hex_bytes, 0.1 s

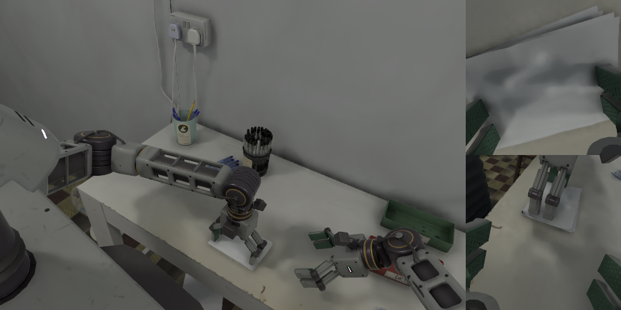R 208 702 468, -73 61 32, 44 6 90, 112. L 39 765 543, -1 100 0, 82 1 -57, 112. Camera 770, 2 63 78, 100 -4 0

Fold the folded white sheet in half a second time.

8008008008008008000007FC801794800800800009
